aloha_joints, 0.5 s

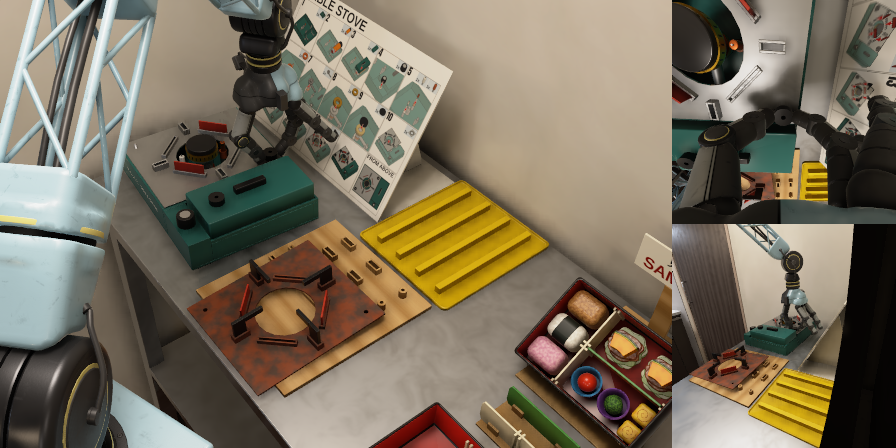R joints -26 50 -6 85 6 45 41, 774 285 95, 0 -1 -100, 92 -40 0, 21, tips 0 -24 175, 30 112 167, 0 20 177, -30 113 167. Torso joints 589. Camera -116 -457 969, 61 41 -68, 56 -83 1
[-0.449, 0.879, -0.106, 1.475, 0.107, 0.793, 0.717, 0.14, 0.000, -0.024, 0.175, 0.030, 0.112, 0.167, 0.000, 0.020, 0.177, -0.030, 0.113, 0.167, 0.589]

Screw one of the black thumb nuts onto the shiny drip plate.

[-0.483, 0.879, -0.155, 1.481, 0.156, 0.789, 0.890, 0.15, 0.000, -0.025, 0.175, 0.030, 0.113, 0.166, 0.000, 0.021, 0.178, -0.030, 0.114, 0.167, 0.589]
